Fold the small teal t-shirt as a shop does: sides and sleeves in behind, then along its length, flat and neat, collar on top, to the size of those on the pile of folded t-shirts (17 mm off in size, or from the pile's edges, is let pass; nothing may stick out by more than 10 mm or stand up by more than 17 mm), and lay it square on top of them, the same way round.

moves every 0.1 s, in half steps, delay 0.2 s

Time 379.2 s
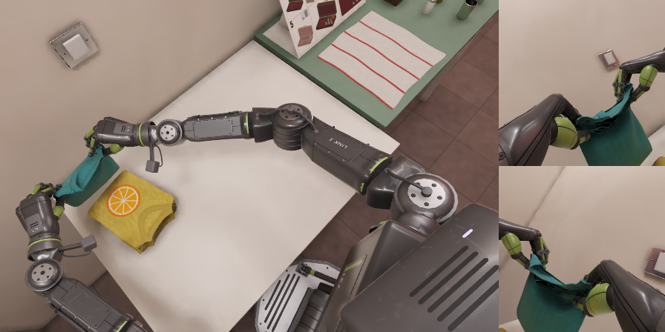C566 R395679343425565489434426512002t515534625i523551626m504552626r488548622l472549609e523658348 L377677316481565574536575444003t513465626i518446626m504447626r487453621l472451609e456673226

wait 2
R506498495 L507500497
R509502494 L509502494
R511504495 L510506493
R512508494 L512506494
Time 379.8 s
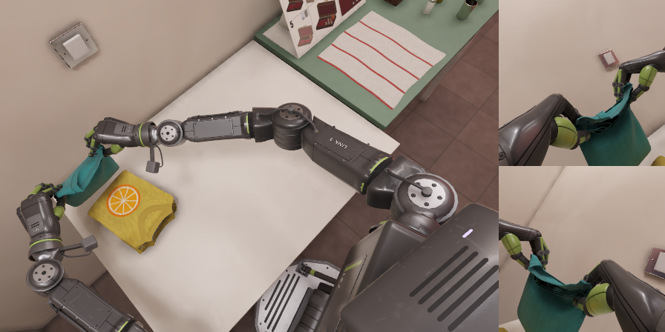C566 R395679343425565489434426512002t515534625i523551626m504552626r488548622l472549609e523658348 L377678316480565574536575444003t513465626i518446626m504447626r487453621l472451609e456674225

R513508492 L513508492
R514508490 L513508492
R514506490 L516510492
R516508492 L517508490
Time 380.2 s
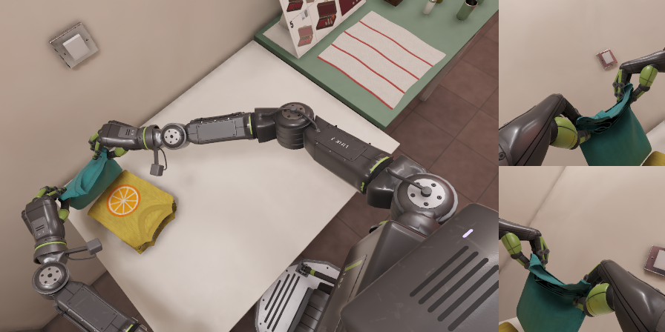C566 R397682341425565489434426512002t515534625i523551626m504552626r488548622l472549609e525659349 L379681314480565574536575444003t513465626i518446626m504447626r487453621l472451609e457677223

R518510488502500501500 L518512488
R519510487 L518510488
R521510488 L522512486502500501500
R524512487502500501500 L523512485
